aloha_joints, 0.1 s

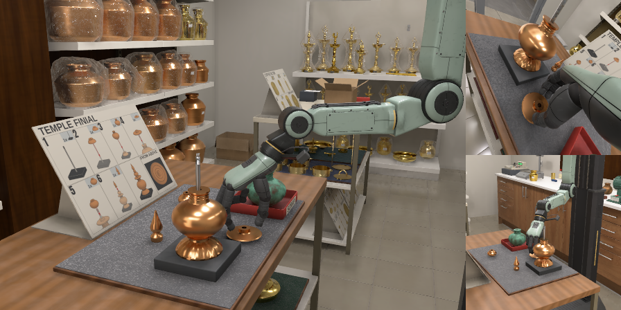R joints -25 -5 94 3 -51 -4, 484 221 52, 0 0 -100, 88 48 0, 50, tips 20 21 149, 30 90 150, 9 90 150, -14 49 79. Torso joints 824. Camera 204 1152 476, 30 -92 -26, -95 -32 1
[-0.442, -0.096, 1.637, 0.046, -0.898, -0.076, 0.43, 0.020, 0.021, 0.149, 0.030, 0.090, 0.150, 0.009, 0.090, 0.150, -0.014, 0.049, 0.079, 0.824]

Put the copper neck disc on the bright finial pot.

[-0.442, -0.094, 1.599, 0.047, -0.860, -0.077, 0.41, 0.020, 0.024, 0.148, 0.030, 0.089, 0.150, 0.009, 0.089, 0.150, -0.014, 0.049, 0.080, 0.824]
